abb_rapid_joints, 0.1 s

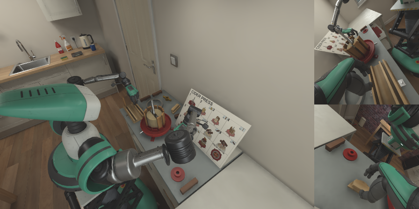R joints 118 39 -128 78 -45 98 38, 465 -253 74, 0 0 -100, -98 19 0, 44, tips 15 18 124, 24 76 125, 6 76 125, -10 40 66, -21 38 59. L joints 121 63 -117 91 136 -72 -78, 486 258 129, -1 0 -100, 7 100 0, 24, tips 15 -27 124, 24 -66 125, 6 -66 125, -10 -40 66, -22 -39 60. Torso joints 220. Base. Camera 59 -579 831, 48 60 -64, 72 -69 -11
T_ROB_R: MoveAbsJ [117.8,39.1,-128.4,77.8,-45.5,98.0,38.2], vmax, fine, tool0;
T_ROB_R: g_MoveTo 43.7;
T_ROB_R: Set_thumb [15.0,17.7,124.2];
T_ROB_R: Set_index [23.6,76.5,125.5];
T_ROB_R: Set_middle [6.4,76.5,125.4];
T_ROB_R: Set_ring [-10.1,40.0,65.7];
T_ROB_R: Set_little [-21.0,38.5,59.2];
T_ROB_L: MoveAbsJ [120.8,63.5,-117.3,91.3,136.0,-72.0,-77.6], vmax, fine, tool0;
T_ROB_L: g_MoveTo 23.7;
T_ROB_L: Set_thumb [14.7,-27.4,124.2];
T_ROB_L: Set_index [24.1,-66.0,125.1];
T_ROB_L: Set_middle [6.3,-66.2,125.2];
T_ROB_L: Set_ring [-9.5,-40.0,65.7];
T_ROB_L: Set_little [-21.5,-39.4,59.8];
Set_torso [220.4];
Set_base [0.0,0.0,0.0];

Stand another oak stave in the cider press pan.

T_ROB_R: MoveAbsJ [117.9,39.2,-128.4,77.9,-45.5,98.0,38.2], vmax, fine, tool0;
T_ROB_R: Set_thumb [15.1,17.3,124.1];
T_ROB_R: Set_index [23.6,76.6,125.5];
T_ROB_R: Set_middle [6.4,76.6,125.4];
T_ROB_R: Set_ring [-10.1,39.7,65.0];
T_ROB_R: Set_little [-20.6,38.6,59.3];
T_ROB_L: MoveAbsJ [122.2,69.4,-119.0,92.8,131.1,-63.6,-64.2], vmax, fine, tool0;
T_ROB_L: g_MoveTo 23.3;
T_ROB_L: Set_thumb [14.8,-28.0,124.1];
T_ROB_L: Set_index [24.1,-66.1,125.1];
T_ROB_L: Set_middle [6.3,-65.9,125.2];
T_ROB_L: Set_little [-21.4,-39.4,60.0];
Set_base [-0.1,-0.1,0.0];
